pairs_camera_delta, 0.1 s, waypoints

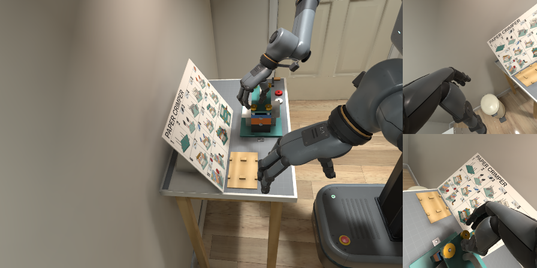R 187 -113 1022, 12 72 68, -95 29 -13, 34, tips 16 21 123, 26 72 125, 6 72 125, -13 40 67. L 180 74 541, 14 71 69, 99 -4 -16, 96, tips 17 13 122, 29 -106 123, 6 -107 125, -18 -107 121. Base. Camera 1609, -14 -71 -69

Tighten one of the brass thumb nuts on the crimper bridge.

R: position x=+2 y=+10 z=+10 rotation rx=-0.1 ry=-0.3 rz=-0.4 grip=+1 thumb thumb_x=+0 thumb_y=+0 thumb_z=+0 index index_x=+0 index_y=-1 index_z=+0 middle middle_x=+0 middle_y=+0 middle_z=+0 ring ring_x=+0 ring_y=+0 ring_z=+0 | L: position x=+0 y=+0 z=+0 rotation rx=-0.1 ry=+0.4 rz=+0.6 | base forward=+0 left=+0 turn_left=+0.0
